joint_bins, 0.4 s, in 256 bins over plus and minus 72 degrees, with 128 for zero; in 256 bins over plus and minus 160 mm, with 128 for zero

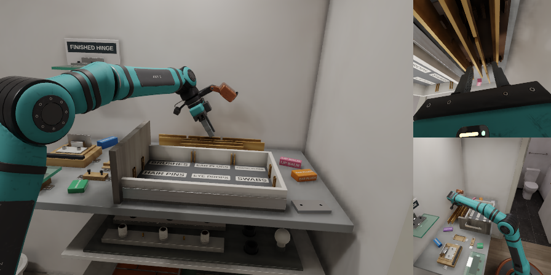R joints 19 20 73 -29 75 73, 827 -377 92, 3 -51 -86, 100 6 0, 42. Base. Camera -139 -471 398, 94 11 -32, 13 -99 3

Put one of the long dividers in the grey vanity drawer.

128 128 128 128 128 128 98 128 128 128
